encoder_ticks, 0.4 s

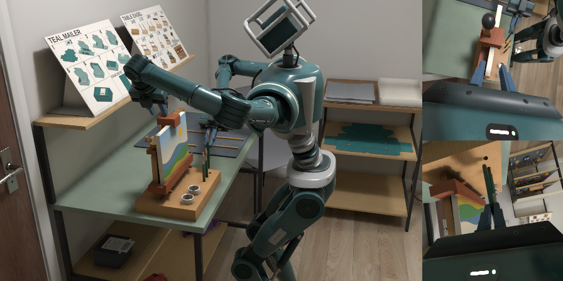R joints 91 23 -104 126 -124 26 -148, 295 127 164, 1 82 -58, -100 1 0, 8. L joints -16 108 34 91 -37 96 109, 381 358 366, 1 -58 -82, -100 0 -1, 32. Torso joints 371. Base. Camera -198 1585 835, 29 -87 -39, -95 -30 -3
3089,2311,860,3483,640,2349,365,8,1868,3280,2438,3088,1631,3142,3284,32,371,0,0,2048

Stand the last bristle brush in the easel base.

3076,2301,859,3478,626,2351,368,0,1867,3280,2438,3087,1632,3142,3284,32,371,0,0,2048
